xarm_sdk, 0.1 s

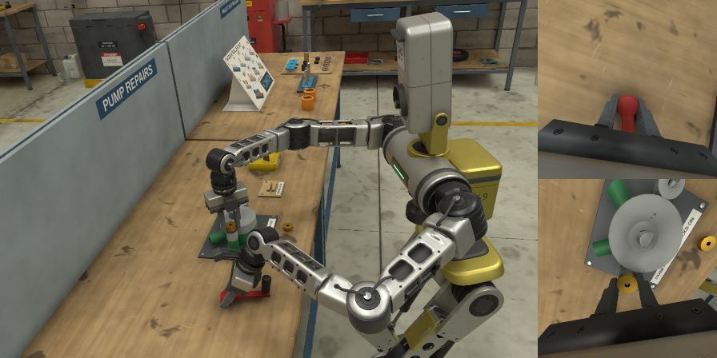R 570 -64 946, 0 0 -100, -95 -32 0, 31. L 598 135 866, 52 -5 -85, -15 -99 -3, 31. Base. Camera 517 1005 1725, -5 -86 -51, -99 11 -8
right.set_servo_cartesian([569.7, -64.1, 945.9, 179.9, 0.2, -71.5])
right.set_gripper_position(238)
left.set_servo_cartesian([598.3, 135.0, 866.4, -177.9, -31.6, -10.0])
left.set_gripper_position(238)
base.move(0.0, 0.0, 0.0)

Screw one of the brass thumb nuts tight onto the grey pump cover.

right.set_servo_cartesian([569.6, -64.2, 946.0, 179.9, 0.2, -99.5])
right.set_gripper_position(0)
left.set_servo_cartesian([598.3, 135.3, 866.5, -177.9, -31.5, -10.0])
left.set_gripper_position(160)
